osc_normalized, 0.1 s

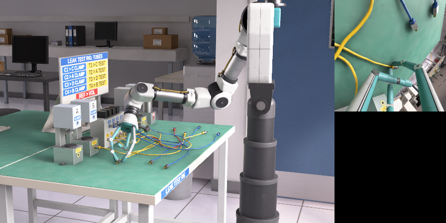R 542 2 7, 3 67 -74, 4 74 67, 38, tips 0 53 154, 11 5 199, -10 5 199. Base. Camera -22 1854 562, 19 -96 -18, -98 -20 0

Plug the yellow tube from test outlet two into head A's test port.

[0.002, 0.003, 0.016, 0.000, 0.000, 0.000, 0.74, 0.000, 0.000, 0.000, 0.000, 0.000, 0.000, 0.000, 0.000, 0.000, 0.000, 0.000, 0.000]
